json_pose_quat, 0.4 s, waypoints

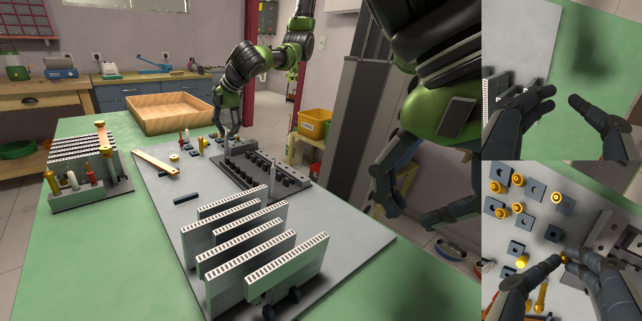R 468 -132 76, 0 0 -100, -50 86 0, 4, tips 0 -9 145, 12 12 146, -12 11 146. L 523 417 179, 0 0 -100, -16 99 0, 16, tips 0 17 145, 12 -16 146, -12 -16 146. Base. Camera 804 479 348, -48 -74 -47, -85 53 2
{"right": {"position": [0.468, -0.132, 0.076], "rotation": [0.001, -0.261, 0.965, 0.001], "gripper": 0.004, "thumb": [0.000, -0.009, 0.145], "index": [0.012, 0.012, 0.146], "middle": [-0.012, 0.011, 0.146]}, "left": {"position": [0.523, 0.417, 0.179], "rotation": [0.001, 0.082, -0.997, -0.002], "gripper": 0.016, "thumb": [0.000, 0.017, 0.145], "index": [0.012, -0.016, 0.146], "middle": [-0.012, -0.016, 0.146]}, "base": [0.000, 0.000, 0.000]}

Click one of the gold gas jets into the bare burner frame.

{"right": {"position": [0.417, -0.041, 0.093], "rotation": [-0.003, -0.261, 0.965, 0.008], "gripper": 0.000, "thumb": [0.000, -0.002, 0.142], "index": [0.012, 0.006, 0.144], "middle": [-0.012, 0.005, 0.144]}, "left": {"position": [0.523, 0.418, 0.179], "thumb": [0.000, 0.017, 0.146], "index": [0.012, -0.016, 0.147], "middle": [-0.012, -0.016, 0.147]}}
